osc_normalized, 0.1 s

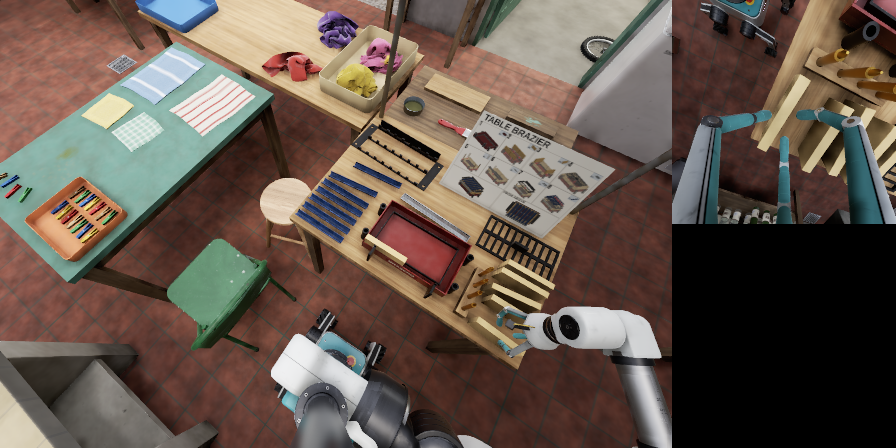R 398 -373 93, 1 0 -100, 99 -13 1, 44, tips 0 -29 200, 24 14 199, -24 15 199. Base. Camera 101 21 972, 34 22 -91, 53 -85 -1

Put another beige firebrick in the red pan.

[0.001, -0.001, -0.027, 0.000, 0.000, 0.000, 0.50, 0.000, 0.000, 0.000, 0.000, 0.000, 0.000, 0.000, 0.000, 0.000, 0.000, 0.000, 0.000]
